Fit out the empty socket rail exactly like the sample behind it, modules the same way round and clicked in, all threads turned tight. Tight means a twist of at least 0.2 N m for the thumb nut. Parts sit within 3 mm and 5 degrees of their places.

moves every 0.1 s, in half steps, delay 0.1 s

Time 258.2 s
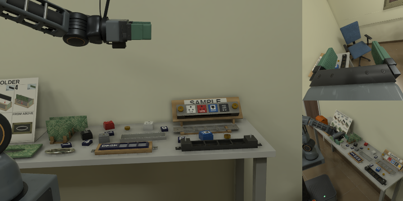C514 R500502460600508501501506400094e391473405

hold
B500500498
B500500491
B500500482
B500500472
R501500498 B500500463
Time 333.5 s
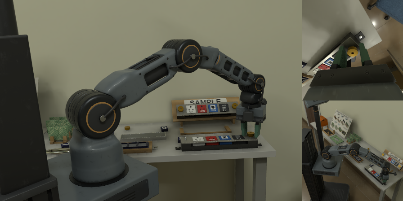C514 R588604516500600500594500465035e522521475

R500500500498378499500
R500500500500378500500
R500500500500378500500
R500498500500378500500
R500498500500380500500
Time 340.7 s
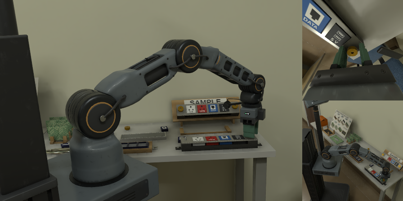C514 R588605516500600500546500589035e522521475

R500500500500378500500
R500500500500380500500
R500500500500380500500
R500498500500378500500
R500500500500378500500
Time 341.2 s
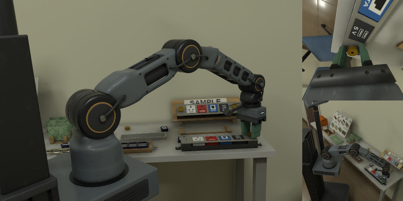C514 R588605517500600500432500573035e522521475

R500500500498378499500
R500500500498378499500
R500498500500380500500
R501500498500384500500
R500500500500400500500
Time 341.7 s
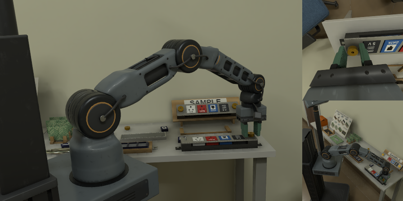C514 R588604517500600500402500481035e522521475

R500500500500426500465
R500500500500460500500
R500500500500486500500
hold
hold
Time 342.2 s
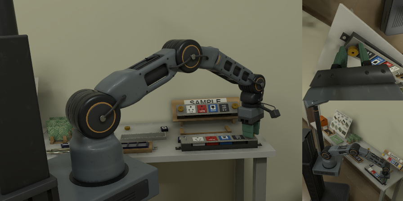C514 R588604516500600500427500432028e522521475

hold
hold
hold
R502500501500550500500
R502500501500600500500
R502500501500620500500
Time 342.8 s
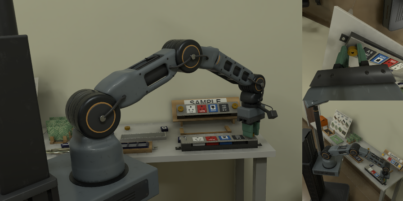C514 R588604516500600500408500461025e522521475

R502500501500622500500
R502500501500622500500
R502500501500622500500
R502500501500624500500
R502500501500624500500
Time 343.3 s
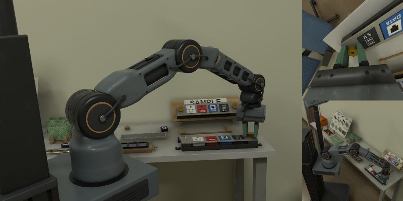C514 R588605516500600500417500556025e522521475

R502500501501622498500
R502500501501622498500
R502500501500624500500
R502500501500624500500
R502500501501622498500
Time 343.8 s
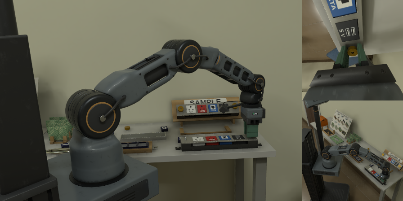C514 R588605516499600500514500599025e522522475

R502500501501622498500
R502500501501622498500
R502500501503622499500
R502500501503622499500
R502500501501622498500
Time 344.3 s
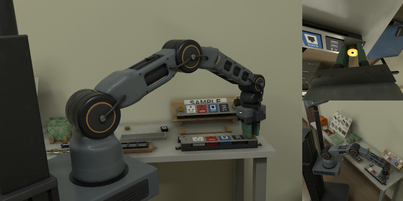C514 R588605516500600500598500519025e522521475

R502500501500622500500
R502500501500618500500
R502500501501598498500
R502500501501574498510
R500500500501542498500
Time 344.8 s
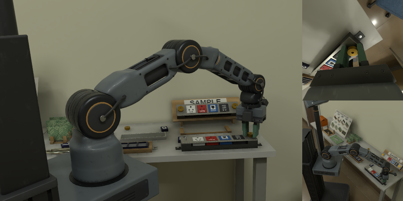C514 R588605516500600500573500432025e522522475

hold
R500500500500502500500
hold
hold
R500500500500490500500
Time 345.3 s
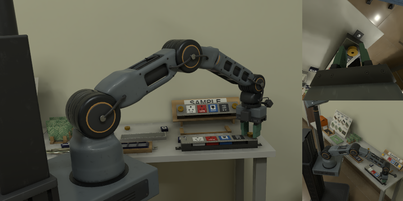C514 R588605516500600500568500427035e522521475

R500500500500450500500
R500500500500406500500
R500500500500384500500
R500500500500378500500
R500500500500378500500
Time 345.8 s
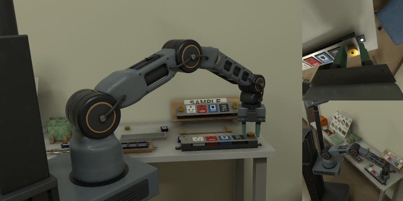C514 R588605516500600500600500498035e522521475

R500500500500378500500
R500500500500378500500
R500500500498380499500
R500500500498380499500
R500500500500378500500
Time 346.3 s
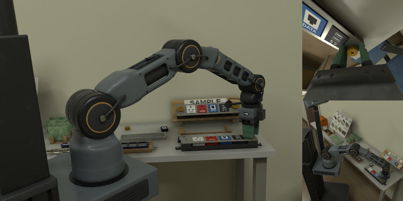C514 R588605516500600500546500589035e522521475

R500498500500378500500
R500498500500378500500
R500500500500378500500
R500500500500380500500
R500500500498380499500
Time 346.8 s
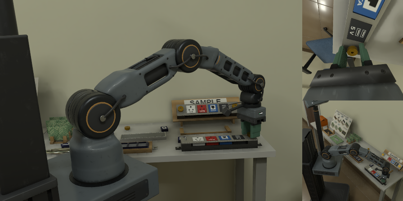C514 R588605516500600500449500586035e522521475

R500500500498378499500
R500500500500378500500
R500500500500380500500
R500500500498380499500
R500500500498382499500
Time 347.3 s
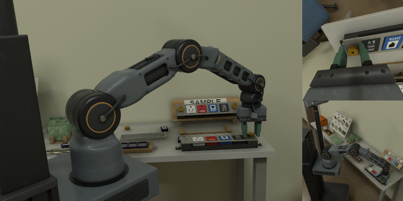C514 R588605516500600500402500482035e522521475

R500500500500400500500
R500500500500426500465
R500500500500460500500
R500500500500486500500
hold
